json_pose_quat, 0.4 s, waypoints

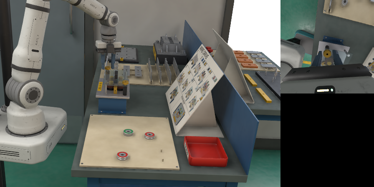R 312 355 134, 1 0 -100, 90 44 0, 35. Base. Camera 641 -1261 685, -10 92 -38, 99 13 6
{"arm": {"position": [0.312, 0.355, 0.134], "rotation": [0.004, 0.527, 0.850, 0.000], "gripper": 0.035}, "base": [0.000, 0.000, 0.000]}

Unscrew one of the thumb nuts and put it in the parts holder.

{"arm": {"position": [0.313, 0.355, 0.134], "rotation": [0.004, 0.771, 0.637, 0.000], "gripper": 0.000}}
